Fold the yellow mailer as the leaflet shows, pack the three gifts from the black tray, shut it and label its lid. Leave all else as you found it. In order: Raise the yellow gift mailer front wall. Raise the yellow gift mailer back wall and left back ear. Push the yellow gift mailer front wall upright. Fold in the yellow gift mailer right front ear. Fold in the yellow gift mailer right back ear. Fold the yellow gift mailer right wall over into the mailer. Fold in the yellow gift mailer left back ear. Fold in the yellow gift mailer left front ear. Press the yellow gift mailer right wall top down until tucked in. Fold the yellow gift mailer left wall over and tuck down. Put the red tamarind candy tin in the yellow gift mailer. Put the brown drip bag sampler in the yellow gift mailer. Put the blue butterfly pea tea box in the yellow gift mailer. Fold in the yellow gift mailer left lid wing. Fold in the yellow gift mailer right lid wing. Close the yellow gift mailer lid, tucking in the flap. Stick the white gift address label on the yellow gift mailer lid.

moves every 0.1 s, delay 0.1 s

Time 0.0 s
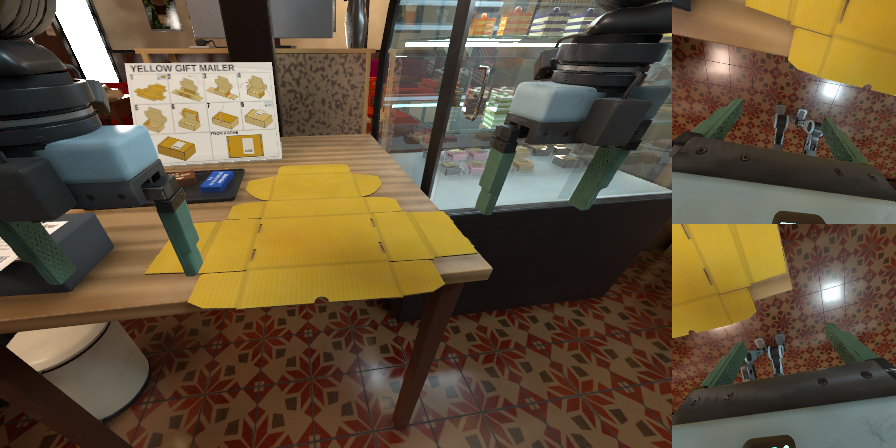C534 R556539318500600501600500508110e613511272 L449545296501600500600499508110e384512260

hold
R500497500e500504503 L500497500e501503503
R500490499e498507508 L500490499e502506507
R500482499501500500500e496505509 L500482499501500500500e503504508
R500476499e494497507 L500476499e506500508
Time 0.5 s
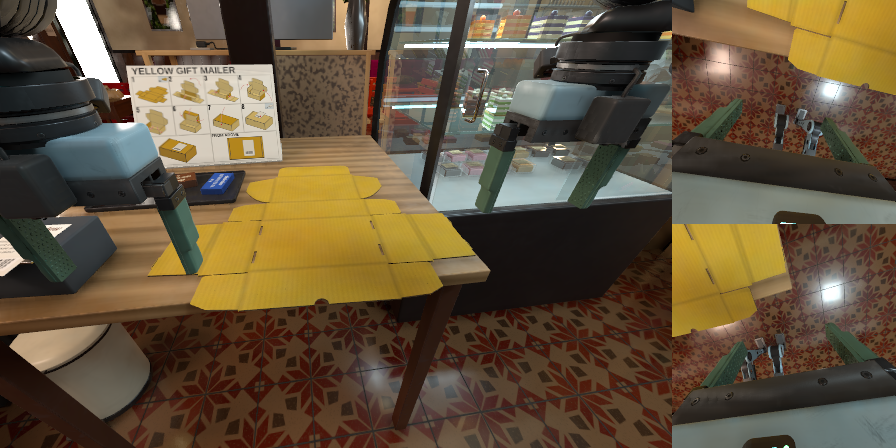C534 R556538318500600501600500508110e613515274 L449545297501600500600499508110e384517262

R500476499e495489503 L500476499e507496507
R500478500e497482499 L500479500e506492504
R500478501e497478497 L500479500e505489503
R500481500e498479497 L500481501e504488501
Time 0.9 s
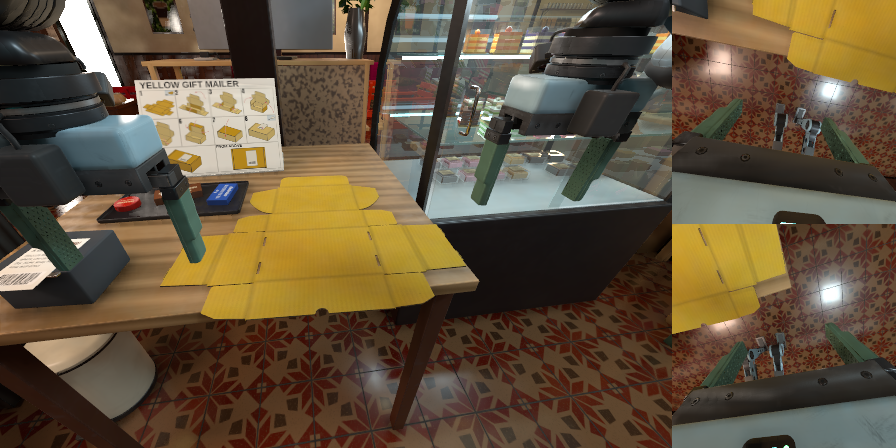C534 R556538321500600502600500508110e610521279 L448544300501600501600499508110e386525268

R500480501e498479497 L500480501e503483499
R500480501e498478497 L500480501e502480497
R500484501e499480497 L500483500e501481497
R500492501499500500500e500487498 L500492501499500500500e500487498
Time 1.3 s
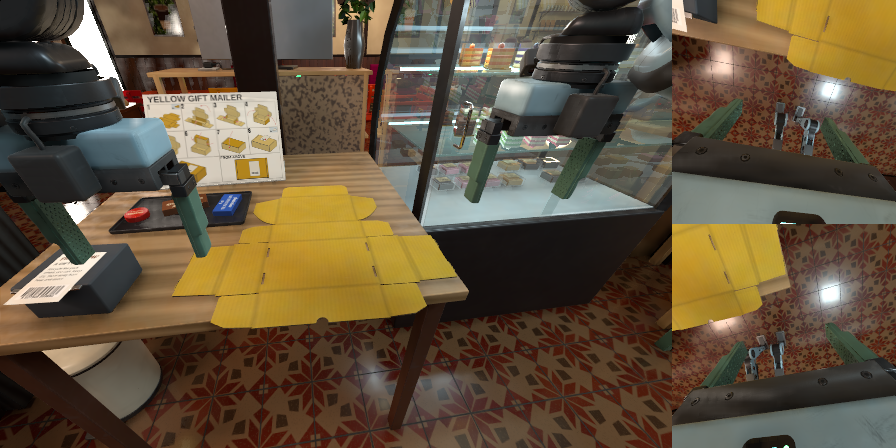C534 R556539325500600502600500508110e609522281 L448546303501600501600499508110e387528271

hold
R500501501
hold
hold
